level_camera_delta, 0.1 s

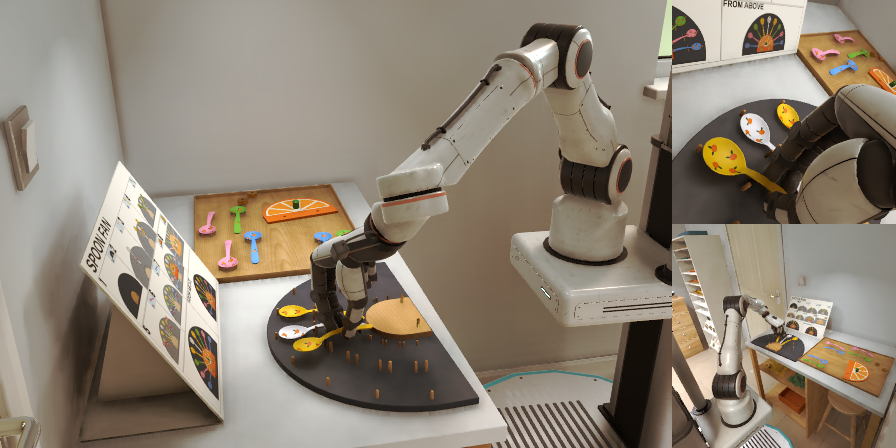R -2 578 943, 0 100 0, -60 0 80, 7, tips 21 51 176, 33 80 178, 9 80 178, -14 61 79, -31 59 72. Base. Camera 627, -1 39 92, 100 2 0

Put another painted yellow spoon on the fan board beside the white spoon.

R500508500500500500493t500508498i499497499m500495498r499500500l501500500 B500500500
